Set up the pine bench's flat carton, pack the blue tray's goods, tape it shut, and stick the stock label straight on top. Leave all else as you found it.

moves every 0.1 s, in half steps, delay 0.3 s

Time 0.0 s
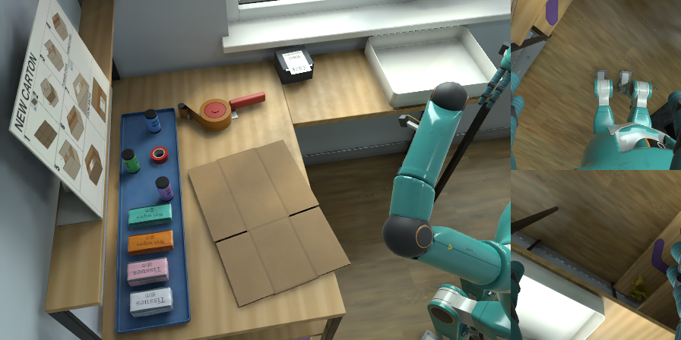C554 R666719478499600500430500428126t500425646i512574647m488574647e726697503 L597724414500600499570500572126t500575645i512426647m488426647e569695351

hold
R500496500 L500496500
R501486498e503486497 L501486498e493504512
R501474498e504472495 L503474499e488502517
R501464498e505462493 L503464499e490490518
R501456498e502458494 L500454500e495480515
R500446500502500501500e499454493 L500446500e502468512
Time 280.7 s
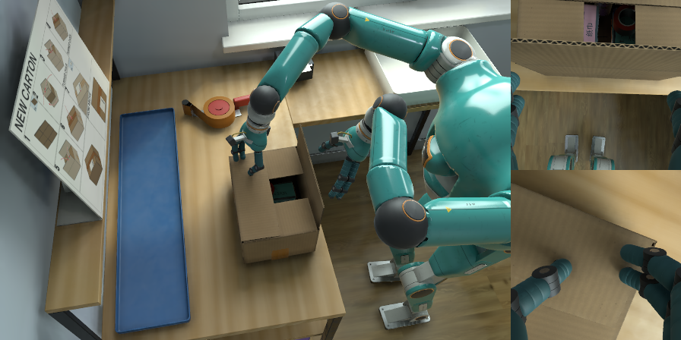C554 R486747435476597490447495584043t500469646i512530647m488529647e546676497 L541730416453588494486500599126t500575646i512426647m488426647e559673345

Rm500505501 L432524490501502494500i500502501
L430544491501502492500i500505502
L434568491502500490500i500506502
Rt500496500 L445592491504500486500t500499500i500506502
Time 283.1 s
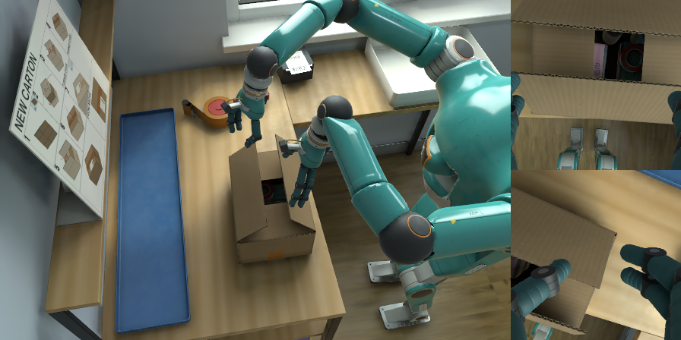C554 R485722440476597491447494585044t500469645i512530647m488530646e551665499 L518724407466594496486500599126t500575645i512426647m488426647e561674339

L504502502
hold
hold
hold
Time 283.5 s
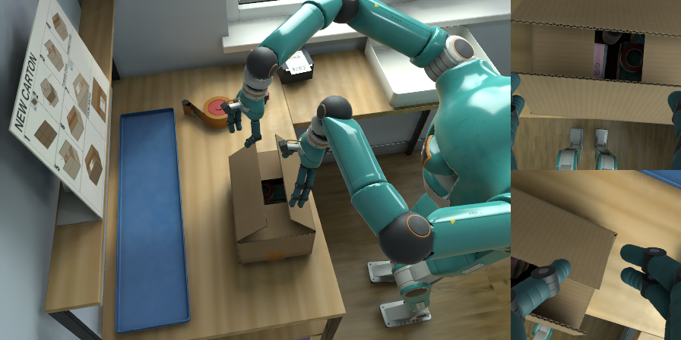C554 R485722440476597491447494585044t500469645i512530647m488530646e551665499 L518724408466594496486500599126t500575645i512426647m488426647e561674339

L500500500 B503498496
B512492484
B524483468
R493506506 B535475454
B542470446
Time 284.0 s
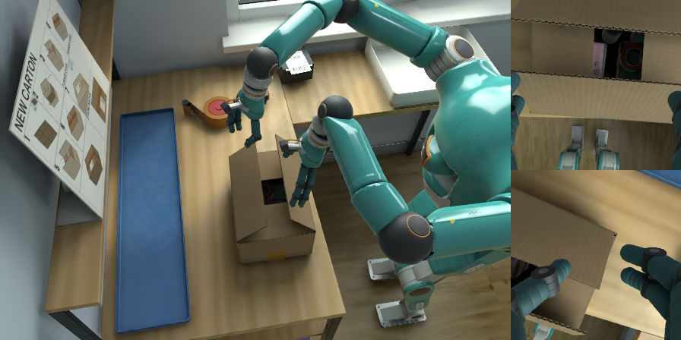C554 R485722441476597492447494585044t500469645i512530647m488530646e551665500 L518724408466594496487500599126t500575645i512426647m488426647e560674340

B544468443
B541470446
B534475454
B524483467
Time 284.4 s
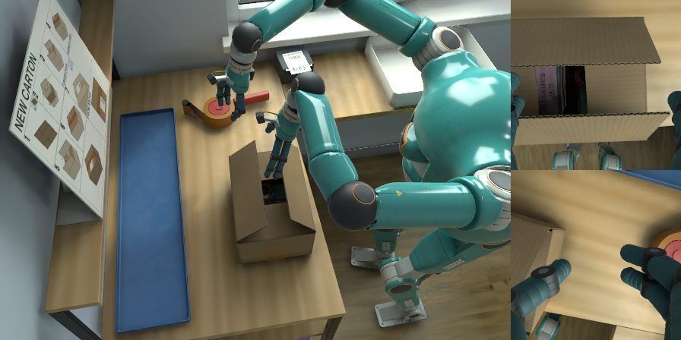C554 R472722475475597495461494592044t500469645i512530647m488530646e546665527 L499724438466594501501500600126t500575645i512426647m488426647e528674368

B511492484
hold
hold
hold
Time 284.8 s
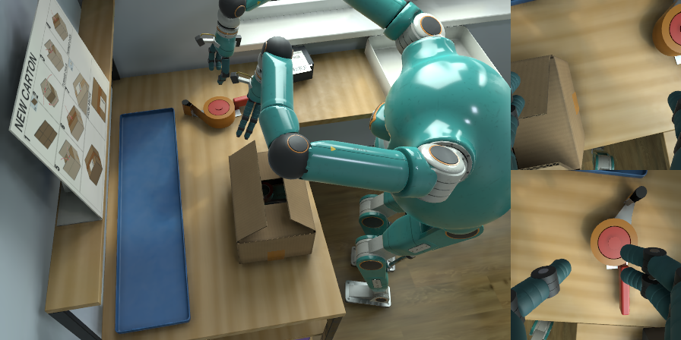C554 R465723506475597498472495596044t500469645i512530647m488530646e545665544 L488725466467594504514500599126t500575645i512426647m488426647e511674388

hold
hold
hold
hold
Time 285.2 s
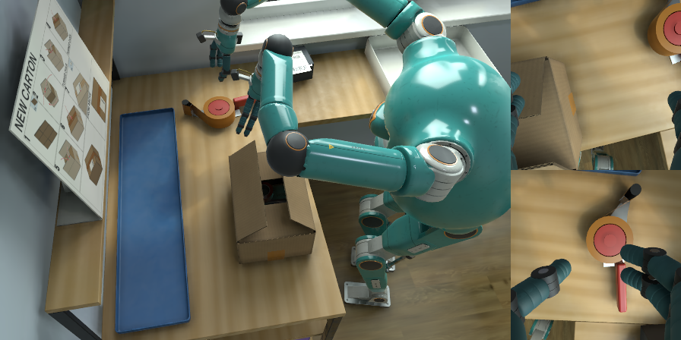C554 R466722505474597498472494596044t500469645i512530647m488530646e545665544 L489724464466594505514500599126t500575645i512426647m488426647e512674387

R499506502485506504500t500499500i500501500m500501500
R499516506471510507500
R500520509466512507500
R499518506466512509500i500501500
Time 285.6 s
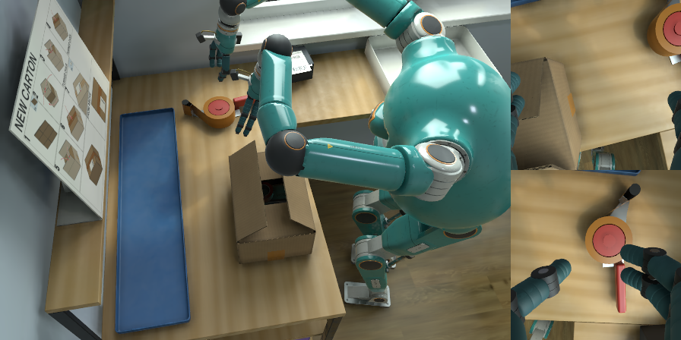C554 R466722505475597498472494596044t500469645i512530647m488530646e545665544 L489724465466594505514500599126t500575645i512426647m488426647e512674387

R498518506466512509500
R499518506466512509500
R499518506466512509500
R500518504466512509500
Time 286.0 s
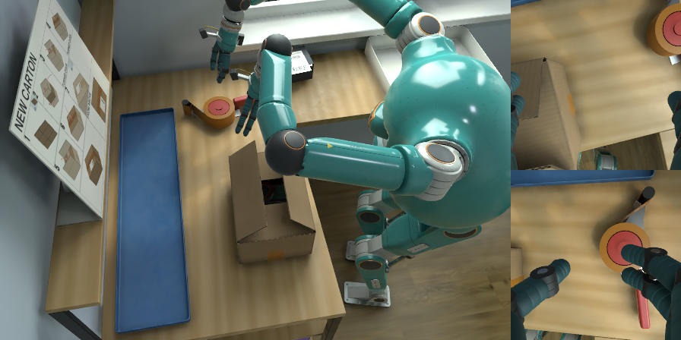C554 R465725506468592479480515597046t500468645i512530647m488531646e550670554 L489724465466594505514500599126t500575645i512426647m488426647e511674387

R500520504466512509500
R499518506466512509500
R499518506466514509500
R499518506466514509500
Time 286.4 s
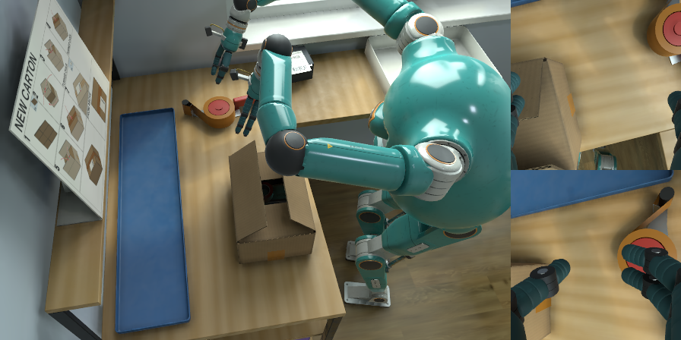C554 R465730507458580457487541590046t500468645i512531647m488531646e558679565 L489724465466594505514500599126t500575645i512426647m488426647e511674387

R500518504468516508500
R502518505469518506500
R502516505469520506500
R503516503469520506500
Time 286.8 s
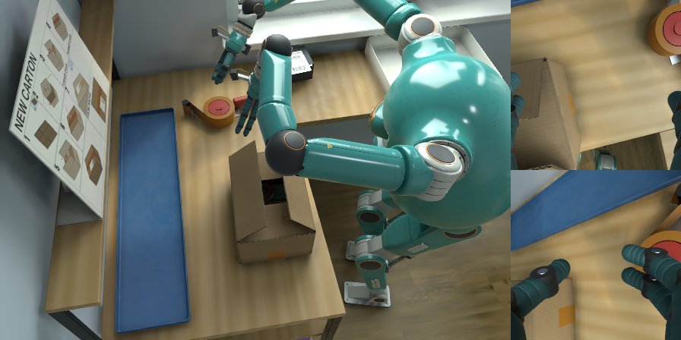C554 R465733508448564444493562578046t500468645i512531647m488531646e564687571 L489724465466594505514500599126t500575645i512426647m488426647e511674387

R505514504470522504500
R504514506472524503500
R505512504473524501500
R507512505474526500500
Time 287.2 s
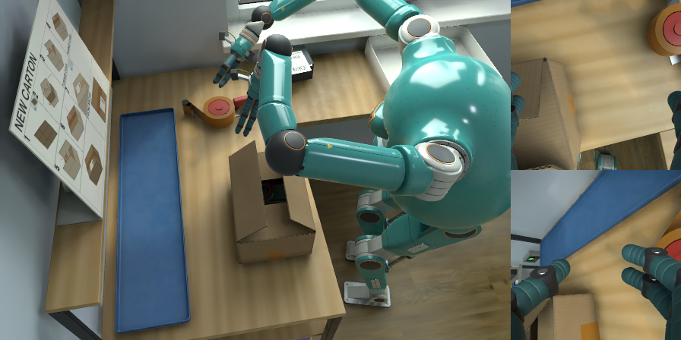C554 R465736509437548440501578562046t500468645i512531647m488531646e569693575 L489724465466594505514500599126t500575645i512426647m488426647e511674387

R507510505474528500500
R507508505477528499500
R507508505477530497500e492468492
R507506505480530496500e495476496
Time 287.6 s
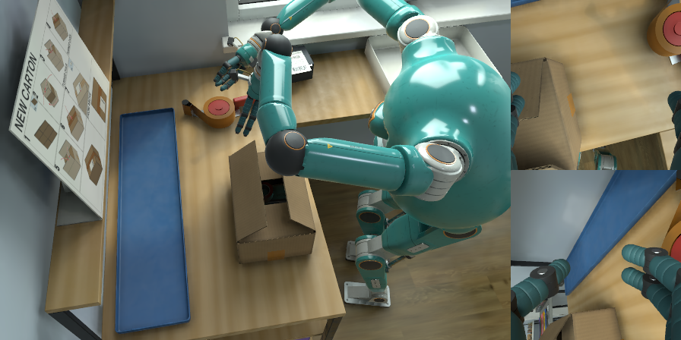C554 R466738510427537443509588546046t500468645i512531647m488531646e572694577 L489724465467594505514500599126t500575645i512426647m488426647e511674387

R508506506481530494500e493484495
R508508508482532492500e489480491
R506498507482532492500e491478492
R509504504482530490500
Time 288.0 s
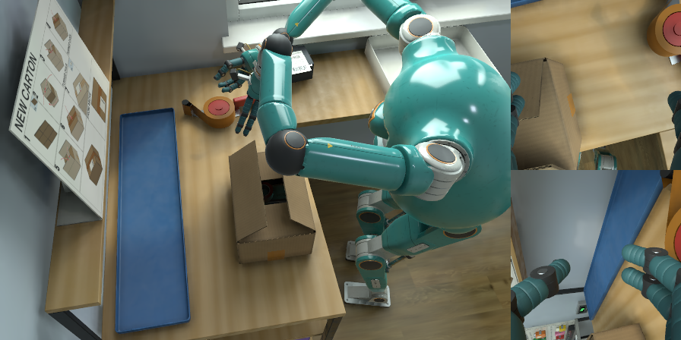C554 R467740511415530457520595525046t500468645i512531647m488531646e571688575 L489725465467594505514500599126t500575645i512426647m488426647e511675387

R509508504483532488500
R507502505485532489500
R509502504486530487500
R508504506485530485500
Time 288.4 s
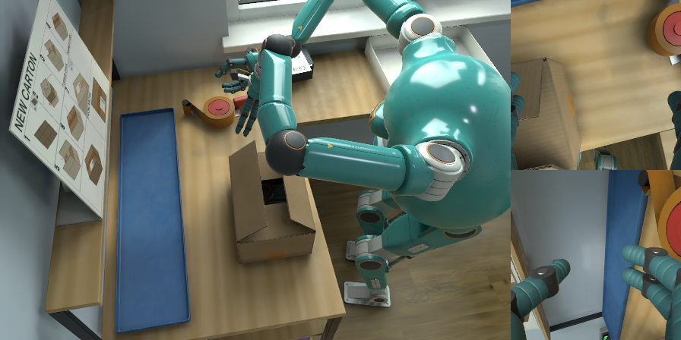C554 R469741513409530471529595508046t500468645i512531647m488531646e569685574 L489724465467594505514500599126t500575645i512426647m488426647e511674387

R508504506485532485500
R508502506487532485500
R508502506487530484500
R507504505486528481500
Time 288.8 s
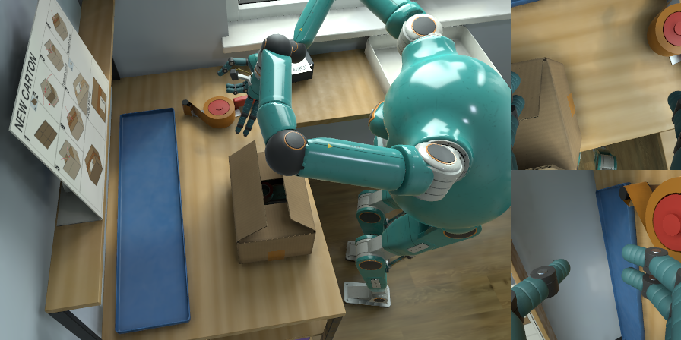C554 R470741515408538491539591486046t500468645i512531647m488531646e564682571 L489724465466594505514500599126t500575645i512426647m488426647e511674387

R508504508486528481500
R508504508487528479500
R508504508488528477500
R506504507490528478500
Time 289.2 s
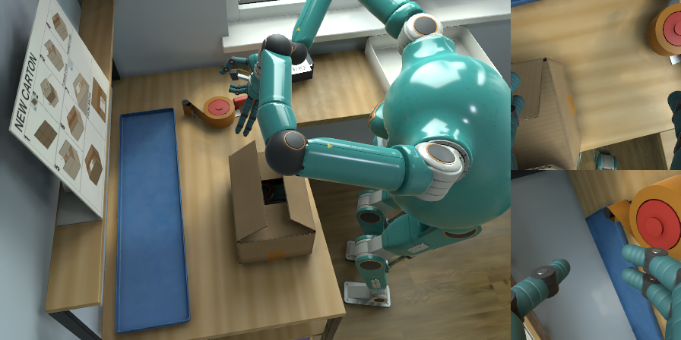C554 R472743517413549507545583468046t500468645i512531647m488531646e561679567 L489724465466594505514500599126t500575645i512426647m488426647e511674387

R508506508491526476500
R508506508489526476500e483480479
R507508509489526476500
R507508509490524474500
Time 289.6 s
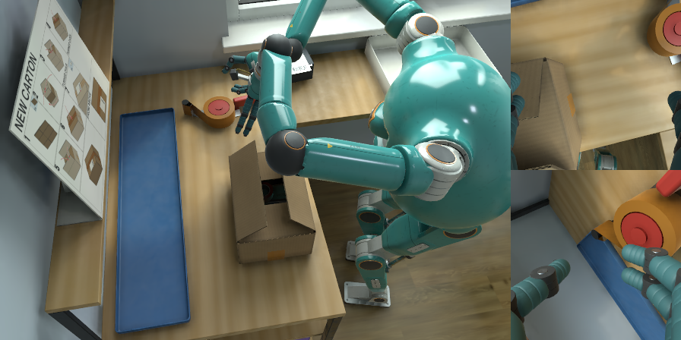C554 R474744519425564519549572451046t500468645i512531647m488531646e557676563 L489724465466594505514500599126t500575645i512426647m488426647e511674387

R507508509489522471500
R507506509489522471500
R507508509490520472500
R507510509491520470500
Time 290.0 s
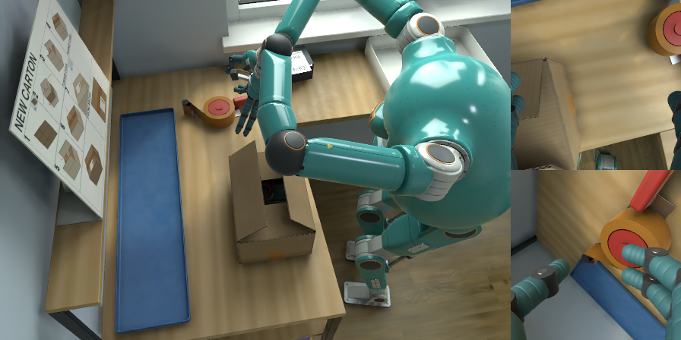C554 R476746521443578525551557436046t500468645i512531647m488531646e554673560 L489724465466594505514500599126t500575645i512426647m488426647e511674387

R507510509489520469500
R507510509489520471500
R506510511490520472500
R506510511491520470500
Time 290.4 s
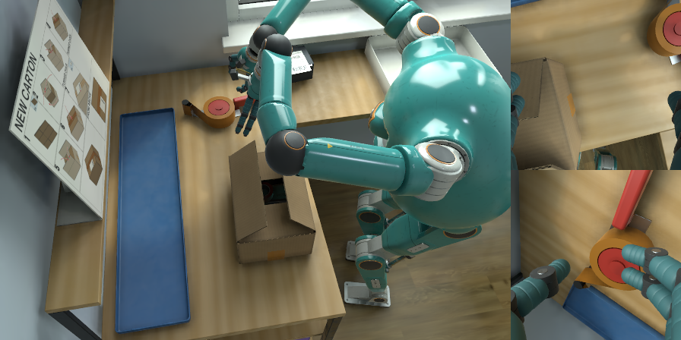C554 R478748523466591525551540424046t500468645i512531647m488531646e551674556 L489724465466594505514500599126t500575645i512426647m488426647e511674387

R504508511491520470500
R506510511491520470500
R506510511489520471500
R506510511489520471500e475520472
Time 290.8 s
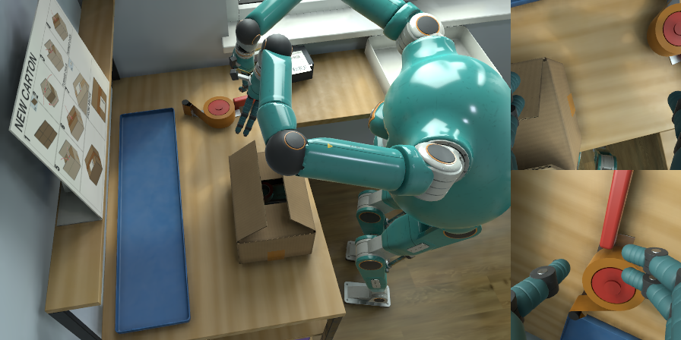C554 R481750525491597521546523414046t500468645i512531647m488531646e546677552 L489724465466594505514500599126t500575645i512426647m488426647e511674387

R506512511491520470500
R505510509492518473500
R504508506495510482500
hold
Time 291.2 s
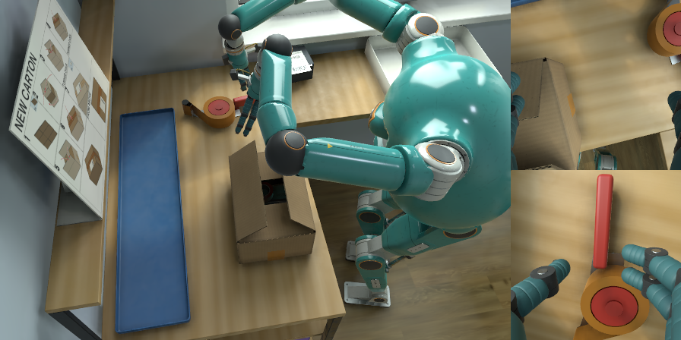C554 R483753527516598513536506407046t500468645i512531647m488531646e541682546 L489724465466594505514500599126t500575645i512426647m488426647e512674387

hold
hold
hold
R496536500
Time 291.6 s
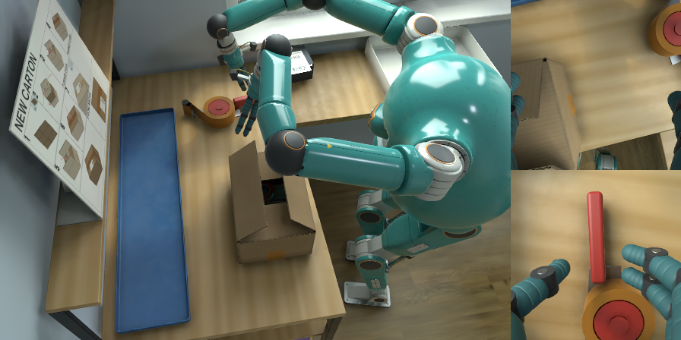C554 R484754528527596508530500405046t500468645i512531647m488531646e539685543 L489724465466594505514500599126t500575645i512426647m488426647e511674387

R492572499
R490588498
R488578497501502503500e488540482
R491568496
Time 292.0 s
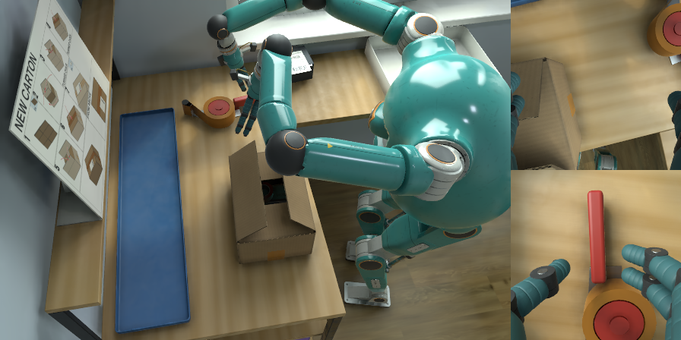C554 R483759528527596508530500405046t500468645i512531647m488531646e538689542 L489724465466594505514500599126t500575645i512426647m488426647e511674387

R493554497
R496530498
hold
R499500502
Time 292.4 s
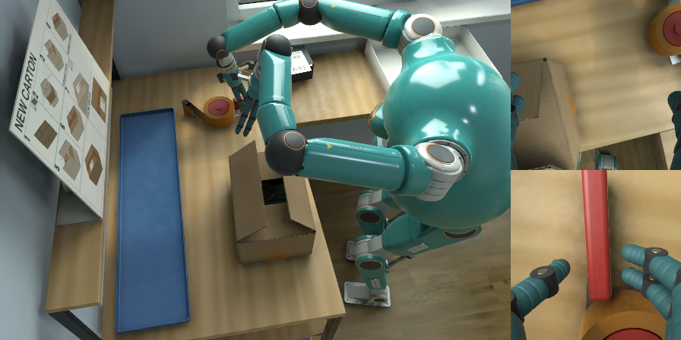C554 R481775528526596508529500404046t500468645i512531647m488531646e535698538 L489724465466594505514500599126t500575645i512426647m488426647e511674387

hold
Rt500504500i500496500m500496500
Rt500505500i500495500
Ri500495500m500495500
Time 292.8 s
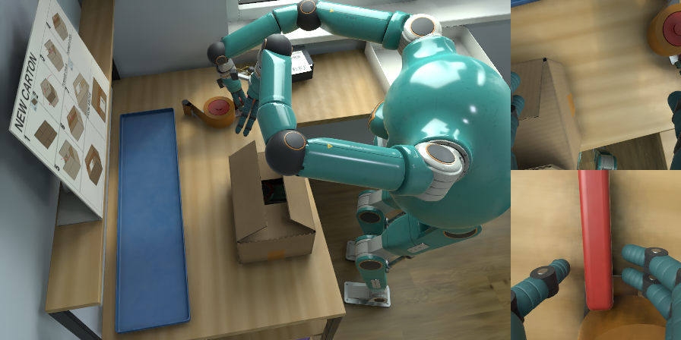C554 R481778528526596508529501404046t500468645i512531647m488531646e535699538 L489724465466594505514500599126t500575645i512426647m488426647e511674387

Rt500505500i500495500m500495500
Rt500505500i500495500m500496500
Rt500505500i500495500m500496500
Rt500505500i500495500m500496500
Rt500505500i500495500m500496500
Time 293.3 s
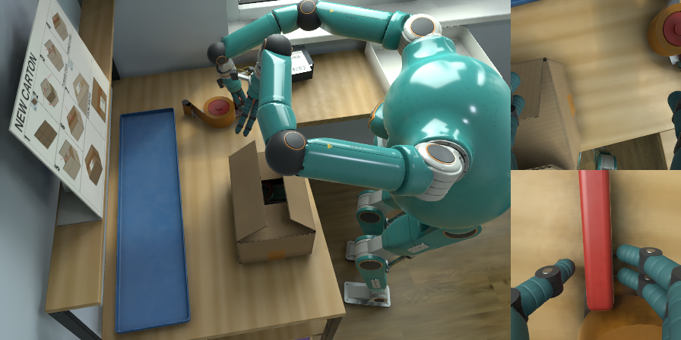C554 R481778528526596508529501404034t500474645i512525647m488525646e535699538 L489724465466594505514500599126t500575645i512426647m488426647e511674387

Rt500505500i500495500m500496500
Rt500505500i500499500m500496500
R500500500t500505500m500496500
Rt500499500m500499500
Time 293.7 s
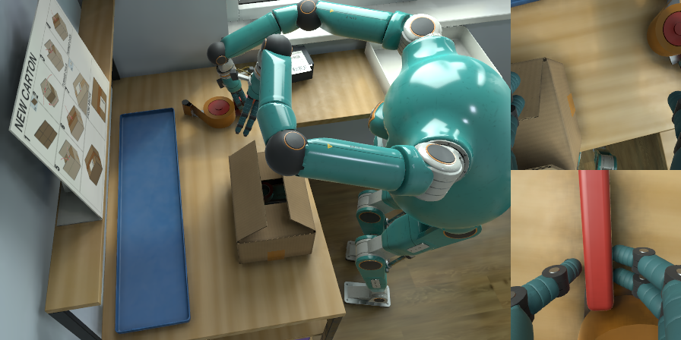C554 R481778528526596508529501404023t500480645i512520647m488521646e535699538 L489724465466594505514500599126t500575645i512426647m488426647e511674387

Rt500509496i500490497m500493498
Rt500519491i500483494m500485494
Rt500527486i500478491m500479491
hold
Ri500479491
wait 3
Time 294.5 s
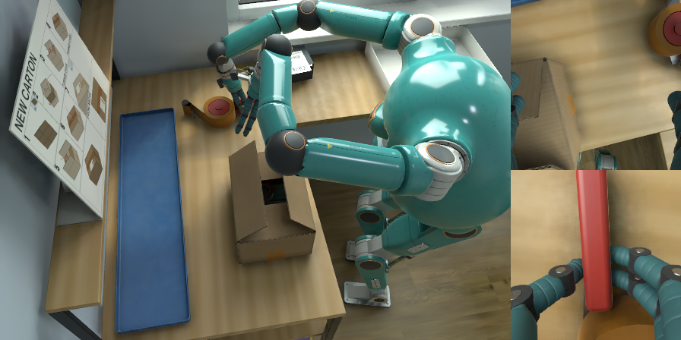C554 R481778528526596508529501404016t500485645i512517646m488518646e535699538 L489724465466594505514500599126t500575645i512426647m488426647e511674387

hold
R501498498
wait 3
R498494490487508499500
R498490480474516495500
R499490478469520495500
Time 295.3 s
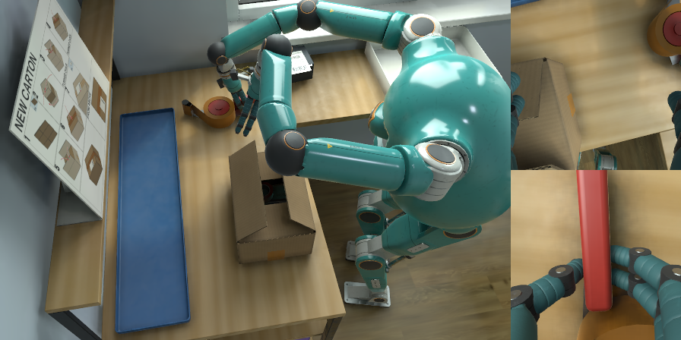C554 R481778527526596508529501404016t500485645i512517646m488518646e535699538 L489724465466594505514500599126t500575645i512426647m488426647e511674387

R499490478469520495500
R496488479469520495500t500523488i500477490m500479491
R497490477469520497500
R497490477469520497500
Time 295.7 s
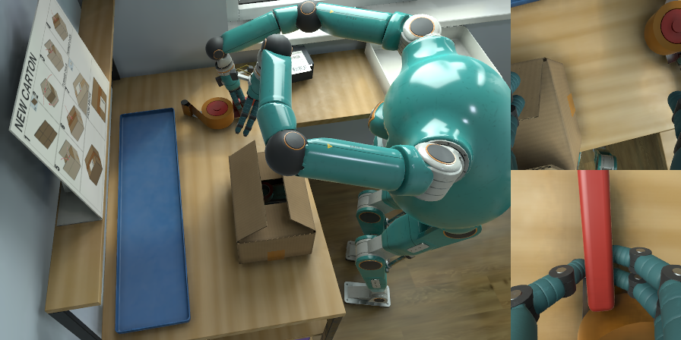C554 R481776523528595488517483403016t500485644i512518647m488518646e536702539 L489724465467594505514500599126t500575645i512426647m488426647e511674387

R498492480470520500500
R498492480469520502500
R497492481469522502500
R495494481468522503500e520514530
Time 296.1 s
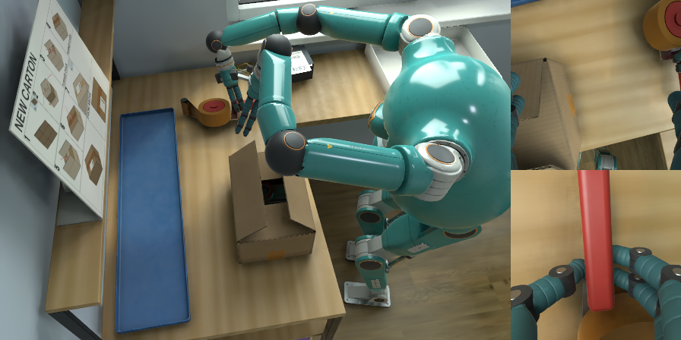C554 R480774518528590466504463407016t500485644i512518647m488518646e537705540 L489724465466594505514500599126t500575645i512426647m488426647e511674387

R495496481469520506500e521514533
R495496482471520507500
R495496481469520506500
R495496482468520508500
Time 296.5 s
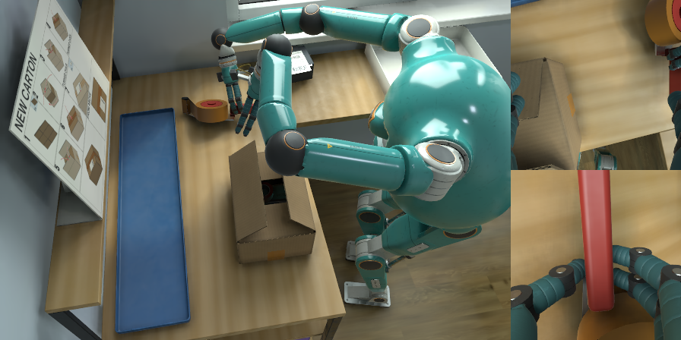C554 R479773513518578440489441420016t500485644i512518647m488518646e542709548 L489724465466594505514500599126t500575645i512426647m488426647e512674387

R495498482470520509500e536540533
R495500482471520511500e540548533
R495498482473520512500e542548529
R496492483470522513500e543548525
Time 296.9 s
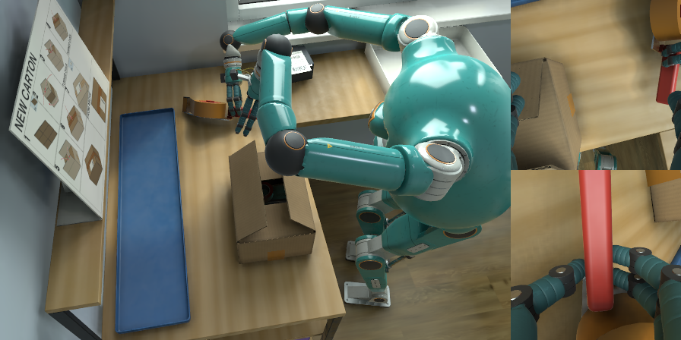C554 R477772508504563422481424438016t500485644i512518647m488518646e548716555 L489724465467594505514500599126t500575645i512426647m488426647e511674387

R501482487473520512500e548546525
R512450503483512508500e548522534
R522424514491506505500e543490543
R516438513
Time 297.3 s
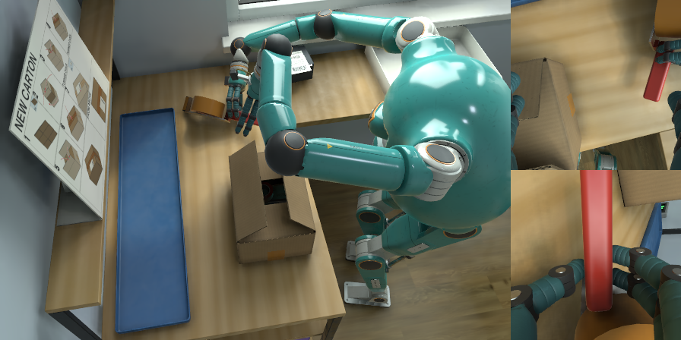C554 R476771504488547412480413456016t500485644i512518646m488517646e555724559 L489724465466594505514500599126t500575645i512426647m488426647e511674387

hold
Ri500479491m500483492
hold
R500490500
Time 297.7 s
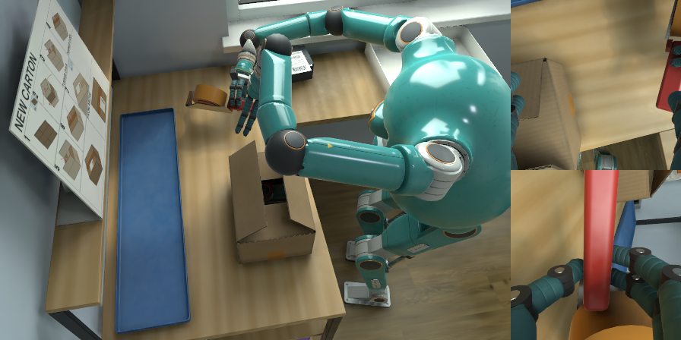C554 R479759506481539410480409465016t500483645i512517646m488515646e563725566 L489724465466594505514500599126t500575645i512426647m488426647e512674387

R502452501
R504410502
R504390500e505444524
R504390500
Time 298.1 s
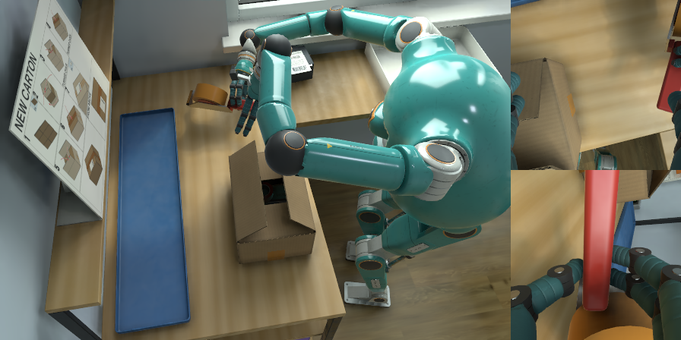C554 R479758506482539410480409465016t500483645i512517646m488515646e563723567 L489724465467594505514500599126t500575645i512426647m488426647e511674387

R504390502
R504390502
R504392502e499450506
R504390502e498448504
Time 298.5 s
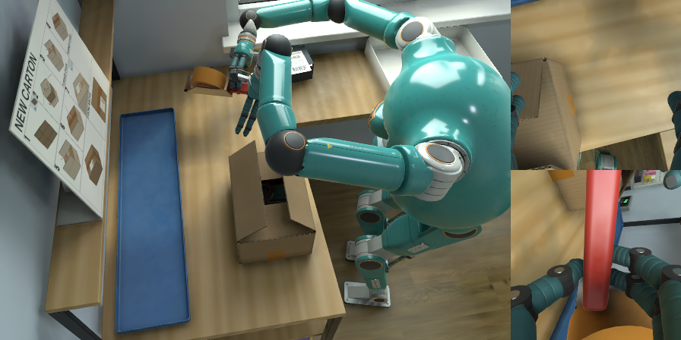C554 R480735506481539410480409465016t500483645i512517646m488515646e564712571 L489724465467594505514500599126t500575645i512426647m488426647e511674387

R502392501e494448499
R503400499e493454497
R503436499501500503500
R502476501
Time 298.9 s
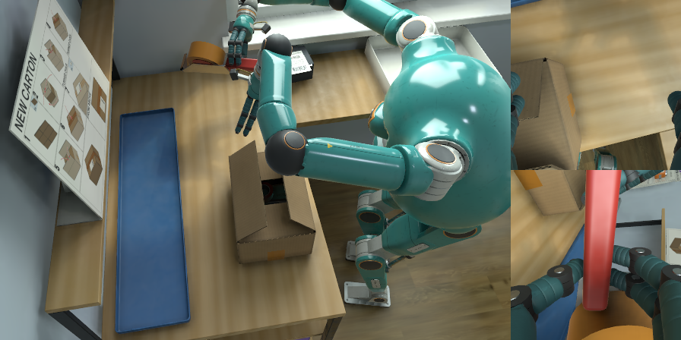C554 R480711506481539410480409465016t500483645i512517646m488515646e563701572 L489724465466594505514500599126t500575645i512426647m488426647e511674387

hold
hold
hold
B499502499
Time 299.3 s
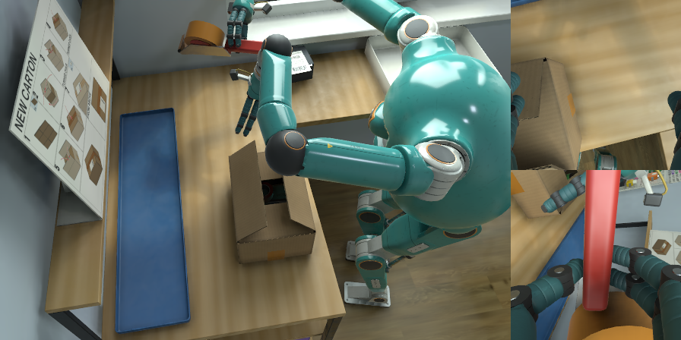C554 R481700506481539410480409464016t500483645i512517646m488515646e563697571 L489724465467594505514500599126t500575645i512426647m488426647e511674387

B497505498
B496508497
B494511496
B493514494
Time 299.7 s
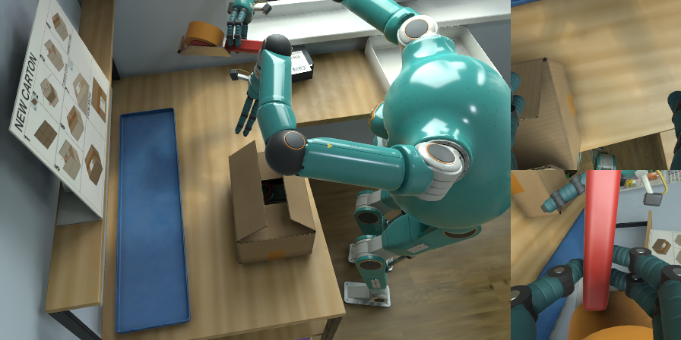C554 R481700506481539410480409465016t500483645i512517646m488515646e563697571 L489724465467594505514500599126t500575645i512426647m488426647e512674387

B491517493
B490520492
B488522491
B487525490
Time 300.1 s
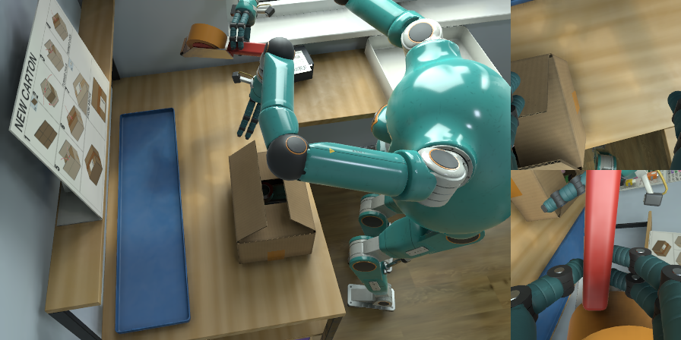C554 R483701503480539410480409465016t500483645i512517646m488515646e566697567 L491724462467594505515500599126t500575645i512426647m488426647e512674383

B486527489
B485530488
B484532487
B483534486
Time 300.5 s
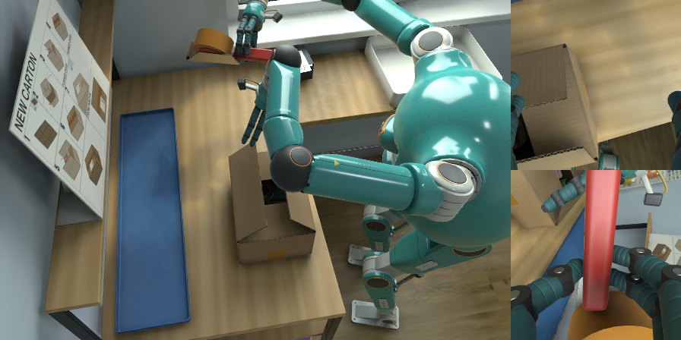C554 R488701496478539411479409465016t500483645i512517646m488515646e573697558 L495724455467594506518500598126t500575645i512426647m488426647e514674376

B482535485
B482536485
B481538485
B481539484
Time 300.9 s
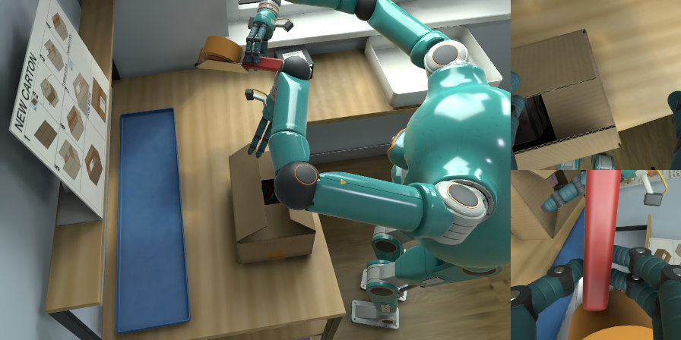C554 R495701487474539412477409466016t500483645i512517646m488515646e582697545 L499724445467594507522500598126t500575645i512426647m488426647e516674365

B480539484
B480539484
B480540484
B481540483
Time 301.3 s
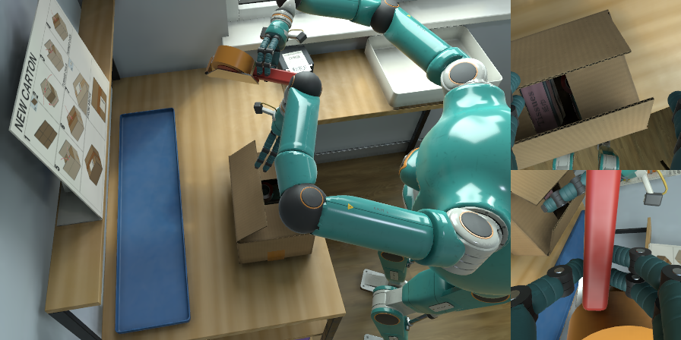C554 R503700473469539413476409467016t500483645i512517646m488515646e594697525 L506724431467594509527500596126t500575645i512426647m488426647e518674349

R498498499501500503500 B481539484
B481538484
R502498501 B481537485
B481536485
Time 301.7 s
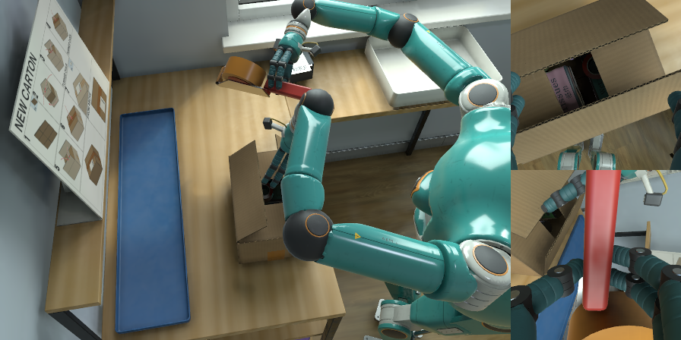C554 R510700460465539415474409469016t500483645i512517646m488515646e604697507 L510724418468594511532500595126t500575645i512426647m488426647e519674336

B482535486
B484533487
B485531487
B485529488
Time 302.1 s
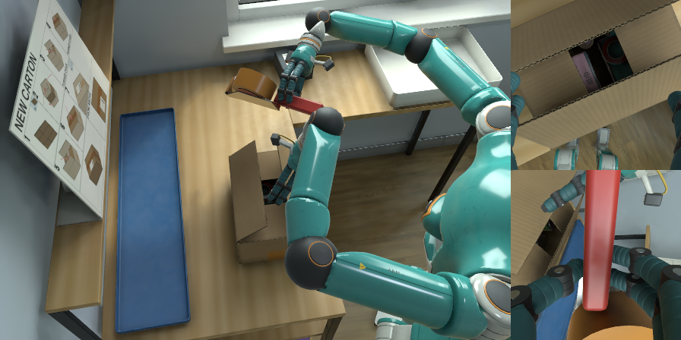C554 R516700448461539416473409470016t500483645i512517646m488515646e612697491 L515724406468594512536500593126t500575645i512426647m488426647e519674323

B486527489
B487524490
B489521491
B491518492
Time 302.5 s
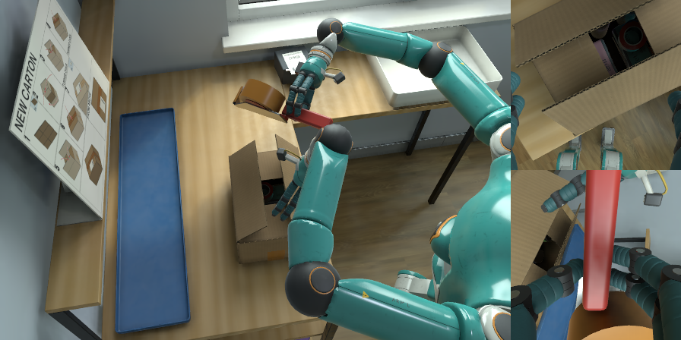C554 R521701438458539418472409471016t500483645i512517646m488515646e618697477 L517724395469594514539500592126t500575645i512426647m488426647e519674313

B492516494
B493513495
B495510496
B497506497
